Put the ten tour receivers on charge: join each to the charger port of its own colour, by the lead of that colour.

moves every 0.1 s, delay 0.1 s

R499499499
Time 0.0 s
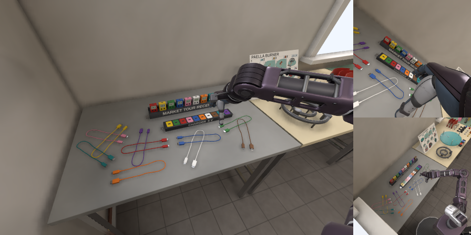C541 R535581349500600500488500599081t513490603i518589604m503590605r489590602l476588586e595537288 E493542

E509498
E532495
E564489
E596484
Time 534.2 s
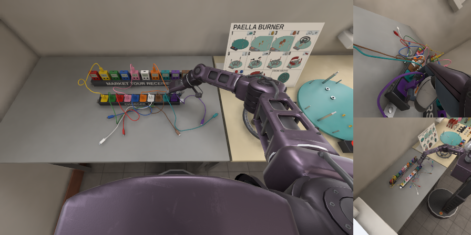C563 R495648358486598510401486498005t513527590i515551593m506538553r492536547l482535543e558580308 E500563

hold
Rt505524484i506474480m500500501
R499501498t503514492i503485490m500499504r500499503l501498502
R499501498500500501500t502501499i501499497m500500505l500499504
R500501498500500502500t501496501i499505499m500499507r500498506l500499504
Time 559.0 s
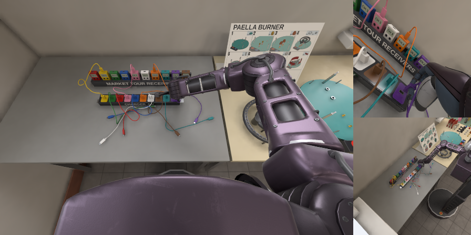C563 R496643358500600506500494600000t512529591i516545593m506538552r492536547l482535543e552566314 E500563

hold
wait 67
R499501498502504503500
R498503498504507506500
R498505498504506505500e500507498
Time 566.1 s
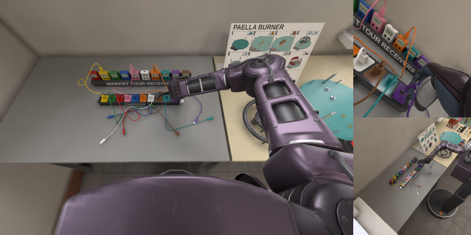C563 R496643357498600507503493600000t512529591i516545593m506538552r492536547l482535543e553567314 E500563

R499505499
R499504499
R499503499
R499502499
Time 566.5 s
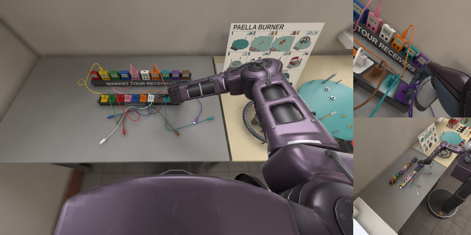C563 R495645357495599510507490599000t512529591i516545593m506538552r492536547l482535543e553569313 E500563

R499502499
R500501498500498500500
R500501497500497500500
R499500497500499500500
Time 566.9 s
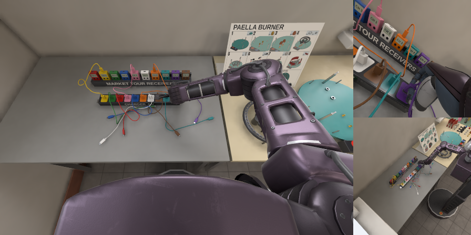C563 R496646357495599510506490599000t512529591i516545593m506538552r492536547l482535543e553570313 E500563

R498500497500502500500
R497500499500504500500
R498501501499504500500
R499501501499501500500
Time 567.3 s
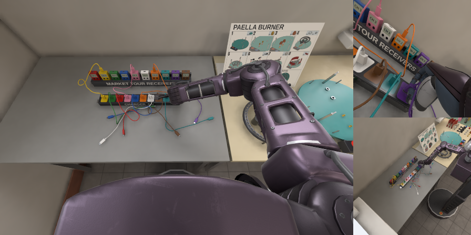C563 R495646357495599510508490599000t512529591i516545593m506538552r492536547l482535543e552570313 E500563

R501500500500498500500
R502501499
R501501498
R499501498
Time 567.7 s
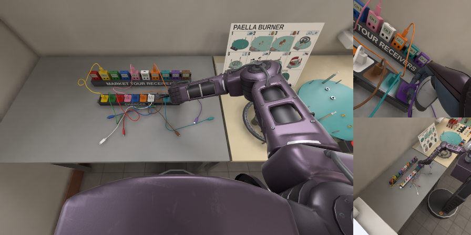C563 R496646357494599510507491599000t512529591i516545593m506538552r492536547l482535543e553570313 E500563

R498502499
hold
R499502499
R499502499
hold
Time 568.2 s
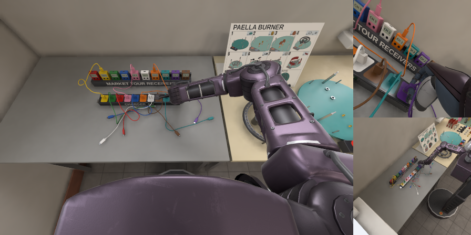C563 R495646358494599510507490599000t512529591i516545593m506538552r492536547l482535543e552570313 E500563

hold
Rt507528478i507474473
R498502499t508531474i508472469
R498503499t508531473i508472468
R498504499
R499505499
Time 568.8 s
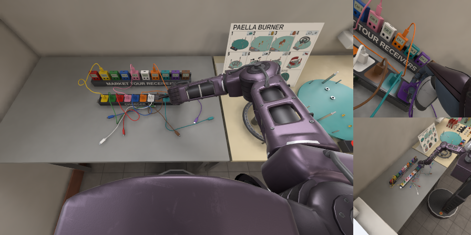C563 R495647357494599510507491599000t512531590i516548593m506538552r492536547l482535543e552571313 E500563

R499506500
R499506500t508527476i508468467
R500507501
R500507500t508525479
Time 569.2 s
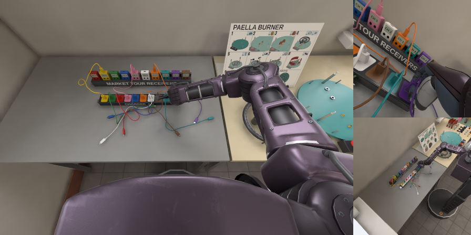C563 R495647358494599510507490599000t512535587i515551593m506538552r492536547l482535543e552571313 E500563

R500507500
hold
Rt508523482
hold
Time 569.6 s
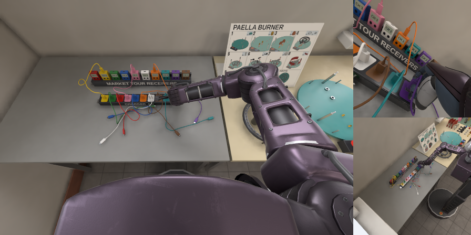C563 R495648358494599510507490599000t512536585i515553593m506538552r492536547l482535543e552572313 E500563

hold
R500503500t507521486i508465470
R500501499t507519488i508467473
R500500498t506518490i507468475
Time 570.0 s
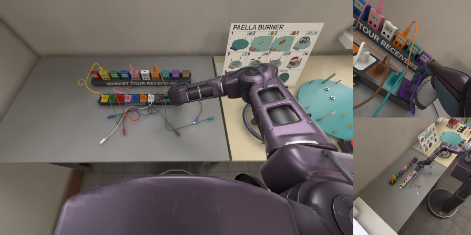C563 R495648357495599510507490599000t512536585i515553593m506538552r492536547l482535543e552572313 E500563

R499500498t506517491i507469477
Rt506517490i507470478
Rt506517490
Ri507471478
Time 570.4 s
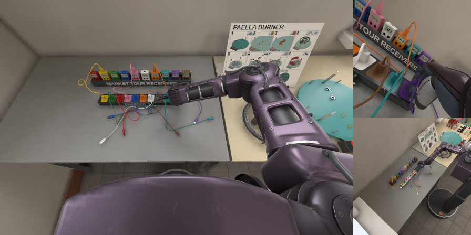C563 R495648357494599510507490599000t512535587i515551594m506538552r492536547l482535543e552572313 E500563

Rt506517490i507472479
R500502499
R500502498501500499500t507520486i508470474
R499502497502500500500t507521485i508470473
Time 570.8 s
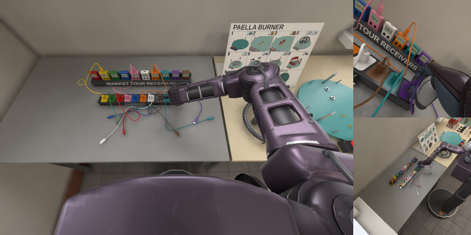C563 R495647357494599510507490599000t512534588i515550594m506538552r492536547l482535543e552571313 E500563

R499503496503499500500t507522484
R499503495503498500500
R499503495503498500500
R498504496501500500500e498501500
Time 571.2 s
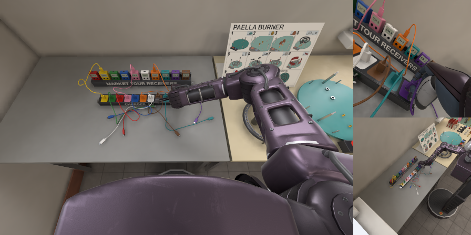C563 R495647356494599514505486599000t512534588i515551594m506538552r492536547l482535543e553572312 E500563

R498505497500503500500
R498505497499504499500
R499506497
R500507497499499500500
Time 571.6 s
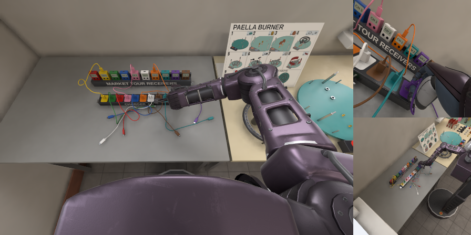C563 R495647356495599516509485598000t512534588i515551594m506538552r492536547l482535543e552572312 E500563

R500507497499497500500
R499507497499496500500
hold
R498504497500500500500
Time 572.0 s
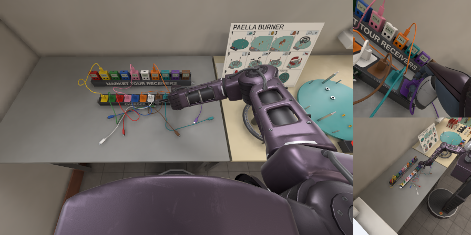C563 R495649356495599515506485599000t513535588i515551594m506538552r492536547l482535543e552573312 E500563

R498504498
R498504498499501500500
hold
hold
